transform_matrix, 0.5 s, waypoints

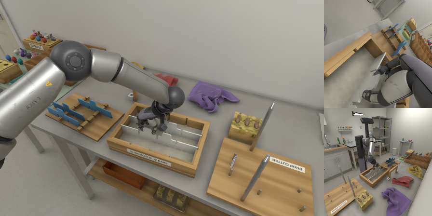R 259 -544 80, -2 0 -100, 61 79 -1, 20, tips 12 16 104, 13 60 105, 5 38 53, -9 36 47. Base. Camera -239 -484 651, 71 -17 -68, -25 -97 -2
matrix: -0.793 0.609 -0.016 0.259 0.609 0.793 -0.003 -0.544 0.011 -0.012 -1.000 0.080; gripper: 0.020; thumb: 0.012 0.016 0.104; index: 0.013 0.060 0.105; middle: 0.005 0.038 0.053; ring: -0.009 0.036 0.047
base: 0.000 0.000 0.000

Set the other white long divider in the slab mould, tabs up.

matrix: -0.793 0.609 -0.016 0.259 0.609 0.793 -0.004 -0.543 0.011 -0.013 -1.000 0.072; gripper: 0.028; thumb: 0.012 0.010 0.105; index: 0.013 0.065 0.105; ring: -0.009 0.035 0.047
